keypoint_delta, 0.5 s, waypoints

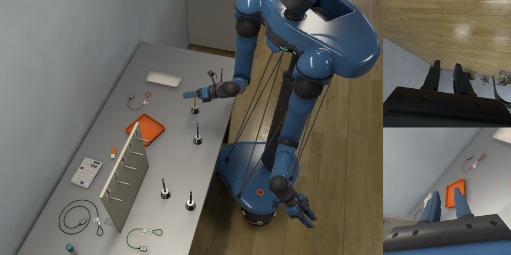R -49 1249 1132, -93 34 16, 35 63 70, 30. L 463 1380 538, 65 61 -46, 54 6 84, 30. Base. Camera 1476, -2 80 60, 100 2 0

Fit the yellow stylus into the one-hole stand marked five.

done
